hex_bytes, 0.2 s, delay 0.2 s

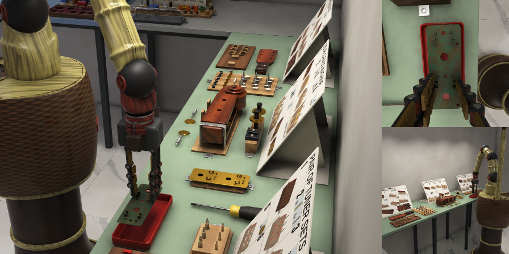R -112 693 1000, 1 100 0, -97 1 26, 36. Camera 779, 0 47 88, 100 0 0

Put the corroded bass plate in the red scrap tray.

7EE7E79207F38077F2D0B
